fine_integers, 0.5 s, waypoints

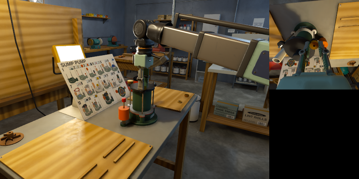R 708 -145 183, 0 0 -100, 2 100 0, 26. Base. Camera 372 487 406, 49 -81 -32, -86 -52 2
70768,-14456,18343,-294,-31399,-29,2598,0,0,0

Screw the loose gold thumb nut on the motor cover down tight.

70767,-14457,18543,596,-31399,-29,3825,2,-1,-1
